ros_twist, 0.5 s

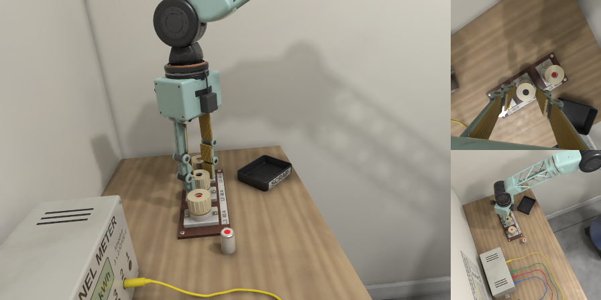R 1025 -236 72, 0 0 -100, -64 -77 0, 59. Camera 985 364 421, -4 -90 -43, -100 8 -6

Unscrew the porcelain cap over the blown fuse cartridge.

twist: {linear: {x: 0.000, y: 0.000, z: 0.000}, angular: {x: 0.00, y: 0.00, z: -1.53}}
gripper: {position: 0.059}
